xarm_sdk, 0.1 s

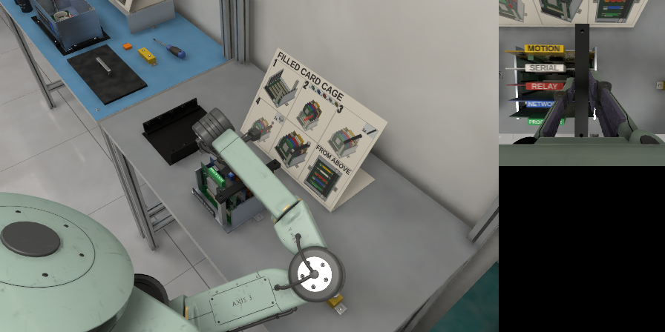R 676 12 143, 35 -15 -93, -38 -92 0, 23. Base. Camera 75 -324 989, 57 32 -76, 48 -88 0
arm.set_servo_cartesian([676.5, 12.1, 143.3, 179.8, -22.0, -22.5])
arm.set_gripper_position(165)
base.move(0.0, 0.0, 0.0)

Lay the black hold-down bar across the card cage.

arm.set_servo_cartesian([676.5, 12.1, 143.3, 179.7, -22.0, -22.4])
arm.set_gripper_position(237)
base.move(-0.1, 0.1, 0.0)
